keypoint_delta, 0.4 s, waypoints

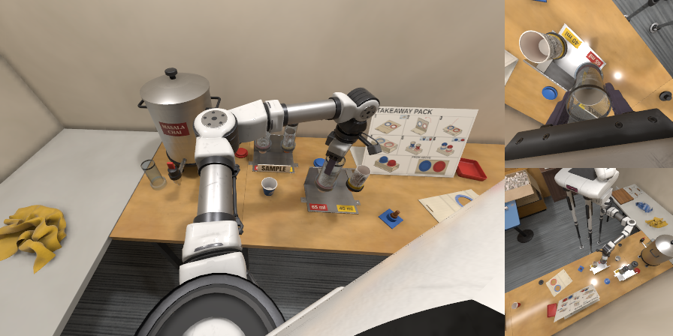R 269 481 446, 0 100 1, -63 0 -78, 60. Base. Camera 702, 0 74 67, 100 0 0

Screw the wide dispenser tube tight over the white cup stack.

R500500497524501437473499563 B500500500
